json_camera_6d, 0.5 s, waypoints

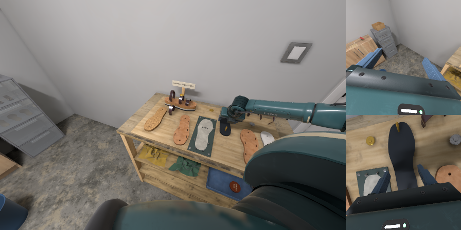R 323 32 688, 16 37 92, 95 21 -25, 74. L -536 25 111, -51 -30 81, 84 5 54, 110. Base. Head -26 40. Camera 1324, 0 -77 -64
{"right": {"position": [0.323, 0.032, 0.688], "rotation": [0.283, -0.907, 0.311, 0.945, 0.209, -0.250], "gripper": 0.074}, "left": {"position": [-0.536, 0.025, 0.111], "rotation": [0.202, -0.954, -0.222, 0.837, 0.051, 0.544], "gripper": 0.110}, "base": [0.000, 0.000, 0.000], "head": [-0.447, 0.696]}

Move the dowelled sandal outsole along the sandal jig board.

{"right": {"position": [0.322, 0.053, 0.706], "rotation": [0.283, -0.907, 0.311, 0.945, 0.209, -0.251], "gripper": 0.074}, "left": {"position": [-0.536, 0.025, 0.111], "rotation": [0.202, -0.954, -0.222, 0.837, 0.051, 0.544], "gripper": 0.110}, "base": [0.000, 0.000, 0.000], "head": [-0.446, 0.697]}
